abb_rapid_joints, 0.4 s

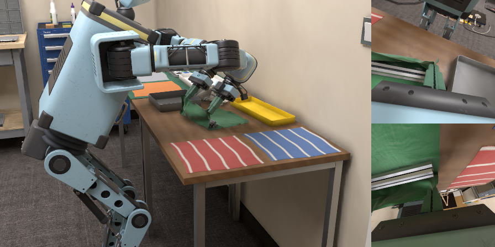R joints 121 12 -113 74 -50 101 -135, 426 -91 853, -68 -16 -71, 22 -98 0, 2. L joints 113 29 -99 91 -51 91 -108, 387 97 859, -71 -16 -69, -22 98 -1, 2. Torso joints 377. Base. Camera -146 -1612 1381, 28 90 -34, 95 -30 -1
T_ROB_R: MoveAbsJ [121.4,12.0,-113.2,74.5,-49.6,100.6,-135.3], vmax, fine, tool0;
T_ROB_R: g_MoveTo 1.6;
T_ROB_L: MoveAbsJ [112.8,28.5,-99.0,90.9,-51.3,91.5,-108.5], vmax, fine, tool0;
T_ROB_L: g_MoveTo 1.7;
Set_torso [377.2];
Set_base [0.0,0.0,0.0];

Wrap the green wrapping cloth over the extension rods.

T_ROB_R: MoveAbsJ [115.1,3.6,-114.1,53.7,-47.6,113.1,-144.1], vmax, fine, tool0;
T_ROB_R: g_MoveTo 0.2;
T_ROB_L: MoveAbsJ [107.1,22.7,-98.4,72.6,-44.8,102.5,-117.4], vmax, fine, tool0;
T_ROB_L: g_MoveTo 0.0;
